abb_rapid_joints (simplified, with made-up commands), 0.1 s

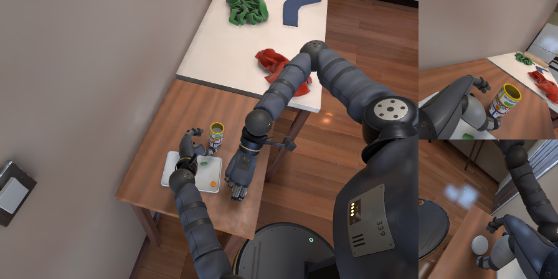R joints 61 65 -81 131 81 -49 -18, 355 -137 846, 0 0 -100, 17 98 0, 65, tips 15 7 124, 23 87 125, 7 86 126, -10 41 66, -22 39 60. L joints 59 -4 -78 56 112 -34 7, 494 -273 847, -55 -66 -51, -77 64 0, 68, tips 15 -5 124, 24 -88 125, 7 -88 126, -10 -40 66, -21 -40 59. Torso joints 649. Base. Camera 431 221 1628, 6 -54 -84, -98 -20 6
T_ROB_R: MoveAbsJ [61.4,65.0,-81.2,131.0,80.7,-49.3,-18.4], v10, fine, tool0;
T_ROB_R: g_MoveTo 64.6;
T_ROB_R: Set_thumb [14.5,6.9,124.2];
T_ROB_R: Set_index [23.4,86.8,125.4];
T_ROB_R: Set_middle [6.7,86.1,125.7];
T_ROB_R: Set_ring [-10.1,40.7,65.7];
T_ROB_R: Set_little [-21.6,38.8,59.7];
T_ROB_L: MoveAbsJ [58.6,-4.3,-78.0,55.5,111.7,-33.9,6.6], v10, fine, tool0;
T_ROB_L: g_MoveTo 68.2;
T_ROB_L: Set_thumb [15.1,-5.1,124.3];
T_ROB_L: Set_index [24.2,-88.2,125.3];
T_ROB_L: Set_middle [6.6,-88.3,125.6];
T_ROB_L: Set_ring [-9.8,-40.0,65.9];
T_ROB_L: Set_little [-21.1,-39.6,59.3];
Set_torso [648.7];
Set_base [0.0,0.0,0.0];

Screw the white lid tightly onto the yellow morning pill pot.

T_ROB_R: MoveAbsJ [61.2,64.9,-81.3,130.9,80.6,-49.1,-18.4], v10, fine, tool0;
T_ROB_R: g_MoveTo 61.6;
T_ROB_R: Set_thumb [14.5,9.9,124.2];
T_ROB_R: Set_index [23.4,84.3,125.4];
T_ROB_R: Set_middle [6.7,83.6,125.7];
T_ROB_R: Set_ring [-10.1,40.4,65.2];
T_ROB_R: Set_little [-21.3,38.7,59.7];
T_ROB_L: MoveAbsJ [58.4,-4.4,-78.1,55.5,111.5,-33.6,6.6], v10, fine, tool0;
T_ROB_L: g_MoveTo 65.4;
T_ROB_L: Set_thumb [15.1,-8.1,124.3];
T_ROB_L: Set_index [24.2,-85.8,125.3];
T_ROB_L: Set_middle [6.6,-85.9,125.6];
T_ROB_L: Set_ring [-9.8,-40.5,66.2];
T_ROB_L: Set_little [-21.2,-38.6,60.0];
